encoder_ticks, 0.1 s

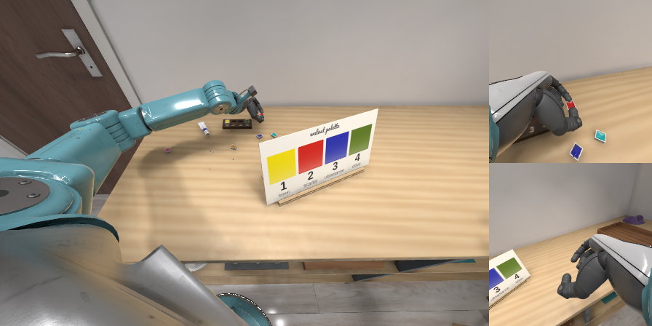R joints 102 79 -62 93 -68 60 -142, 583 -364 1046, 11 73 -68, 99 -15 0, 18, tips 16 24 107, 17 70 108, 6 44 74. L joints 70 58 -54 101 42 -49 94, 686 284 850, 40 -56 -73, -83 -55 -3, 7, tips 18 -30 106, 18 -61 108, 7 -43 68. Torso joints 150. Base. Head 34 49. Camera 206 44 1198, 54 37 -75, 56 -83 0
3211,2951,1344,3108,1269,2736,434,18,16,24,107,17,70,108,6,44,74,2842,2708,1437,3198,2521,1487,3117,7,18,-30,106,18,-61,108,7,-43,68,150,0,0,2048,2436,2605

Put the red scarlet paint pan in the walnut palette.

3211,2950,1344,3108,1268,2736,434,18,17,23,106,17,70,108,6,44,75,2801,2803,1456,3213,2585,1552,3079,5,17,-31,106,18,-59,107,6,-43,68,151,0,0,2048,2435,2605
